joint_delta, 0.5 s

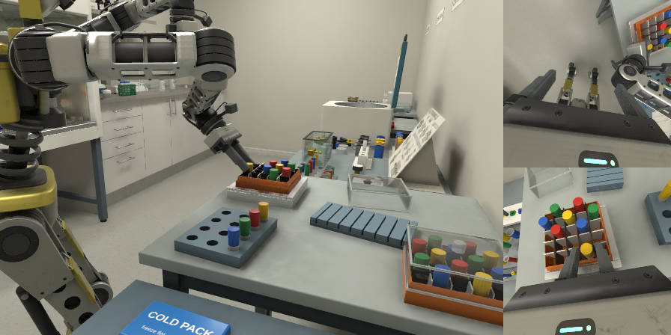R joints 95 26 -118 106 -126 97 -43, 485 -206 80, 45 -57 -69, -78 -62 0, 31. L joints 119 17 -89 88 117 -100 73, 402 27 326, 0 0 -100, 0 -100 0, 110. Torso joints 434. Base. Camera 25 -983 337, 50 82 -28, 86 -51 3

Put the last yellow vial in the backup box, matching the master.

R585704529591603421353500 L500501500501500500500500 B500500500
